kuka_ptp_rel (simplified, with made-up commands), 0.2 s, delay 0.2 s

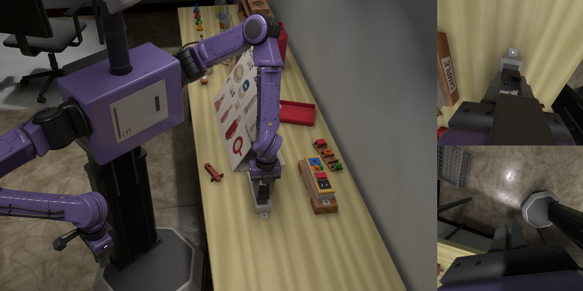R joints 107 89 65 134 53 102 104, 359 -320 142, 0 -1 -100, -100 0 0, 13. L joints 135 23 15 115 -44 -40 18, 446 231 83, 0 0 -100, -58 -81 0, 38. Torso joints 824. Base. Camera 1088 -559 1185, -55 50 -67, 68 74 0

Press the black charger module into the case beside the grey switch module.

L: PTP_REL {A1 -1.41, A2 -0.44, A3 -0.15, A4 -0.52, A5 -0.96, A6 1.63, A7 -0.03}
L: GRIP(0.0)
